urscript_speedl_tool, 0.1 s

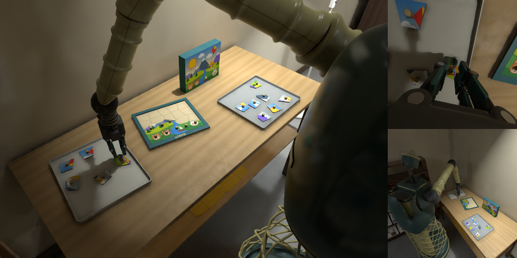R -290 801 716, 0 100 0, 90 0 43, 22. Base. Camera 859, 0 69 72, 100 0 0

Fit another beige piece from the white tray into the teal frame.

speedl(in_tool([0.001, 0.000, 0.057, 0.00, 0.00, 0.00]), a=5)
rq_move(205)
set_base([0.000, 0.000, 0.00])
